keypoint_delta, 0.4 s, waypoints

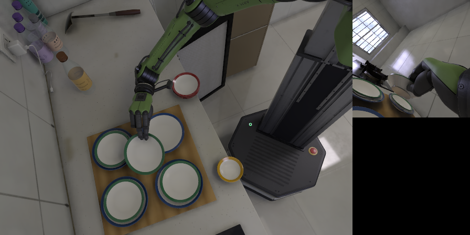R -184 719 275, -6 55 -84, -4 -84 -54, 0, tips 16 41 123, 22 54 125, 7 53 125, -10 43 56. Base. Camera 1254, -10 90 42, 99 11 0

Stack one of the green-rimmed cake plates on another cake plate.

R483480408462511517455505511t499527486i497482491m497484491r500500500 B500500500
